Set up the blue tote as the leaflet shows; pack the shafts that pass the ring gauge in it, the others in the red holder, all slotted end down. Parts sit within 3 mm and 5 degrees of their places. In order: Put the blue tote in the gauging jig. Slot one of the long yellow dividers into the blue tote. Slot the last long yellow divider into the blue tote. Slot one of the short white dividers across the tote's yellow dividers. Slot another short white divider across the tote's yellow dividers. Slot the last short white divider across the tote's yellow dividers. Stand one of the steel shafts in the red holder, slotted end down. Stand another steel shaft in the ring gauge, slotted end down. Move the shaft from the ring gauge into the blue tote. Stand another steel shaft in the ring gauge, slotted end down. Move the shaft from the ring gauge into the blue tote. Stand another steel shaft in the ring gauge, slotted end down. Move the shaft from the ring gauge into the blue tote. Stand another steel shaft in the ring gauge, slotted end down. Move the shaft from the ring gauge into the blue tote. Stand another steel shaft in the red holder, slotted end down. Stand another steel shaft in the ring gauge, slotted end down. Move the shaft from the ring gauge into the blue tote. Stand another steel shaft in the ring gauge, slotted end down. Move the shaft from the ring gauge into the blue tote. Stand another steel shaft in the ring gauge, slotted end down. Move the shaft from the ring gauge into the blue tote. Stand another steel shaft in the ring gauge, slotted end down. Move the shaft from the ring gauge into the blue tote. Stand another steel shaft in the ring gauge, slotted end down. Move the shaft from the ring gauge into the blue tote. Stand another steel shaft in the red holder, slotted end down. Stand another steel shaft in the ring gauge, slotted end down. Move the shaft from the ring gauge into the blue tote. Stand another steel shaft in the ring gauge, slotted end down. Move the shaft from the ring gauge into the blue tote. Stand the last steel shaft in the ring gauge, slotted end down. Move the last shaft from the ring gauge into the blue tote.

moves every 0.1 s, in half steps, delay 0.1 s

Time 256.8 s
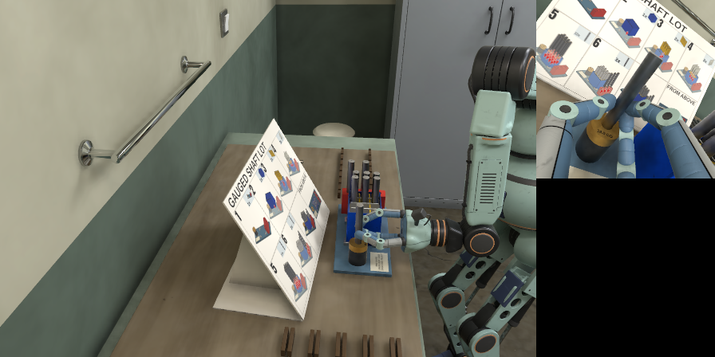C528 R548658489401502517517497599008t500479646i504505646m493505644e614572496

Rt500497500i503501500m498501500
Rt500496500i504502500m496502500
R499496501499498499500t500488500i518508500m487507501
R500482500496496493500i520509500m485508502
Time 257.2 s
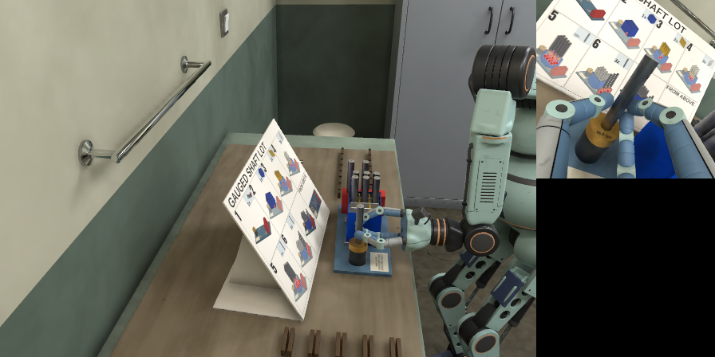C528 R548658489401502517517497599015t500475647i507507646m490507644e615571496

R504468499493492484500t500496500i515506501m488506502
R508470500484484470500t500504500
R511480503476480456500t500506500
R514488503474480449500
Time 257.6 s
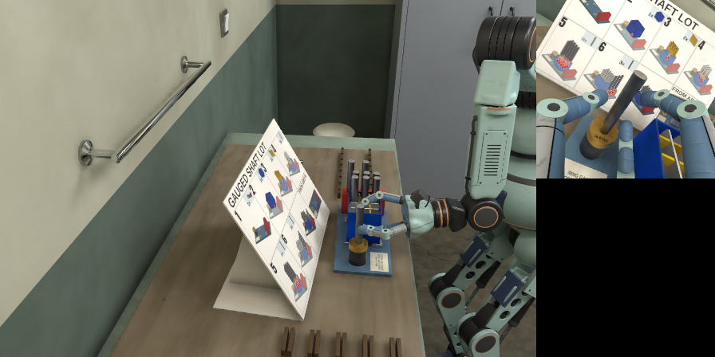C528 R549653488402519507508504600041t500470647i524514647m477514646e616559502

R513492501472480446500m499500500
R510492501470482445500
R506490503472484444500
R501486504477484443500
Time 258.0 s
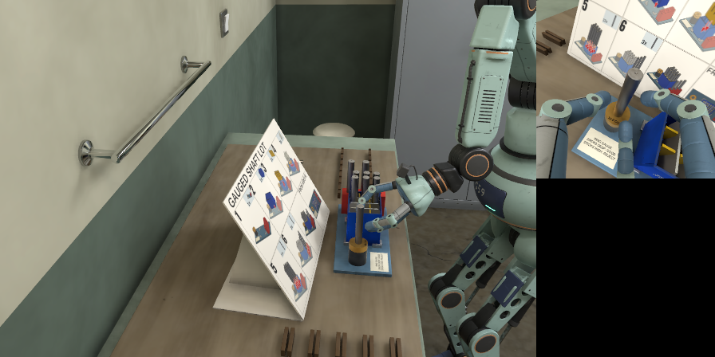C528 R552652488417554486499524597040t500472647i524514647m476514647e620538519

R497484506481484445500
R493478504487484448500
R489474503494484449500
R483472503504484453500
